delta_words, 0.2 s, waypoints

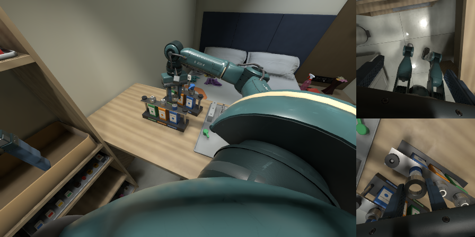R -17 346 501, -1 100 -1, -94 -1 -34, 37. L -295 215 55, 0 100 0, 71 0 71, 110. Base. Head -45 45. Camera 546, 0 71 71, 100 0 0

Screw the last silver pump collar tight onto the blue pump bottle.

R down 36 ccw 1 close 4 L down 1 B500500500 E501500
